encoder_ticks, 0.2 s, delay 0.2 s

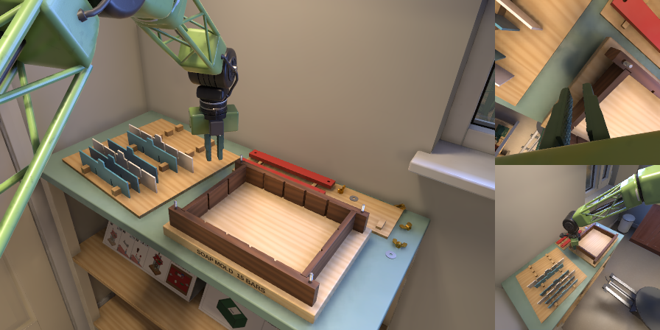R joints -2 51 77 0 52 -30, 1015 39 108, -1 1 -100, 53 -85 -1, 17. Torso joints 681. Base. Camera 256 -281 632, 80 24 -55, 31 -95 3
2023,2631,2923,2053,2644,1705,17,681,0,0,2048

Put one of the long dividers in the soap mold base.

1962,2682,2801,2048,2712,1604,17,680,0,0,2048
